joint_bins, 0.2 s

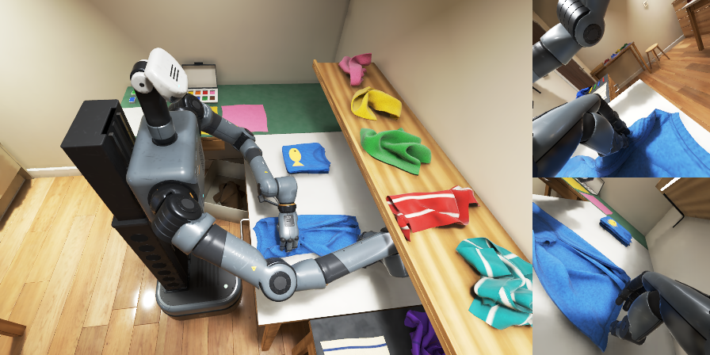R joints 54 42 -34 57 95 -79 -69, 678 -239 849, 3 5 -100, 16 98 6, 27, tips 16 25 123, 26 69 125, 6 69 124, -15 69 121. L joints 41 21 -62 112 54 -57 -8, 392 -187 844, 0 -20 -98, 0 98 -20, 0, tips 15 -38 124, 24 -52 125, 6 -53 126, -13 -48 121. Torso joints 604. Base. Camera 230 -573 1721, 13 63 -77, 99 -14 5

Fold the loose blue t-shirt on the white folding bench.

127 130 130 127 129 125 127 73 128 128 128 128 128 128 128 128 128 128 128 128 127 128 127 127 127 130 127 0 128 128 128 128 128 128 128 128 128 128 128 128 128 128 128 128
